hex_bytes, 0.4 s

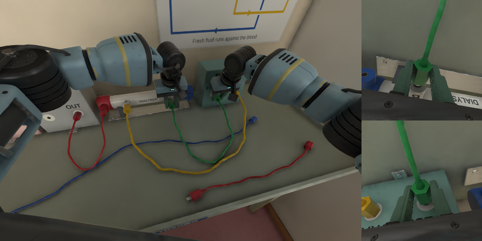R 163 360 500, -9 92 37, -97 0 -24, 28. L -41 359 450, -5 98 18, -97 0 -23, 28. Base. Head 6 45. Camera 442, 0 71 70, 100 0 0

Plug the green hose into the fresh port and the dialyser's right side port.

70B7FC87E7FD7997FBFD06F080784E7F87A4805FF17F77FB7FD800800
